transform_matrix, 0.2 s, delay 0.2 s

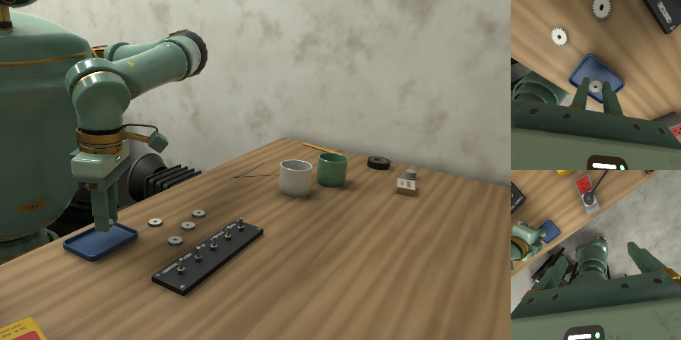R 461 -259 278, 1 0 -100, -21 -98 0, 110. L 533 -39 43, 0 -1 -100, 58 -81 0, 25. Camera 1092 -374 375, -57 74 -35, 77 63 6
right matrix: 0.978 -0.207 0.005 0.461 -0.207 -0.978 0.001 -0.259 0.005 -0.002 -1.000 0.278; gripper: 0.110
left matrix: 0.814 0.581 0.000 0.533 0.581 -0.814 -0.006 -0.039 -0.004 0.005 -1.000 0.043; gripper: 0.025

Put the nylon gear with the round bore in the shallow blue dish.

right matrix: 0.978 -0.208 0.005 0.462 -0.208 -0.978 0.001 -0.259 0.005 -0.002 -1.000 0.278
left matrix: 0.816 0.579 -0.001 0.527 0.579 -0.816 -0.009 -0.045 -0.006 0.007 -1.000 0.032; gripper: 0.000
